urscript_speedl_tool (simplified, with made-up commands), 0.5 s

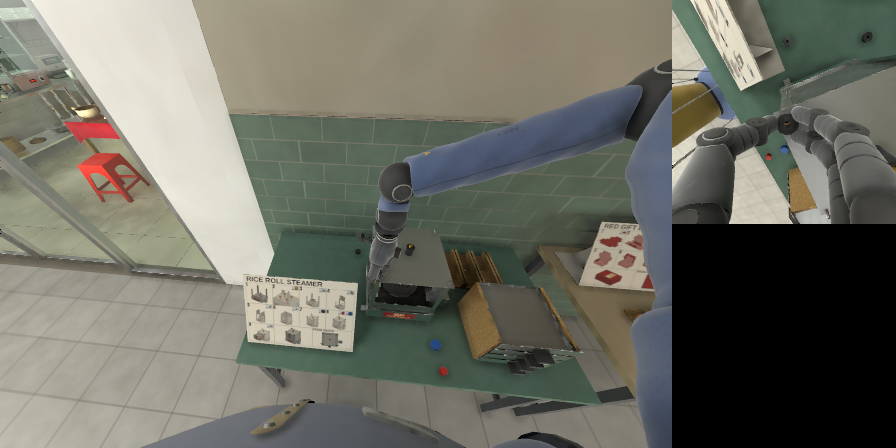R 138 651 410, 0 100 0, 52 0 85, 14, tips 0 -18 175, 15 19 177, -15 18 176. Base. Camera 977, 0 71 70, 100 0 0

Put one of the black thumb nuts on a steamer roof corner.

speedl(in_tool([-0.004, 0.001, -0.014, 0.00, 0.00, 0.00]), a=5)
rq_move(255)
set_thumb([0.000, 0.000, 0.000])
set_index([0.000, 0.000, 0.000])
set_middle([0.000, 0.000, 0.000])
set_base([0.000, 0.000, 0.000])
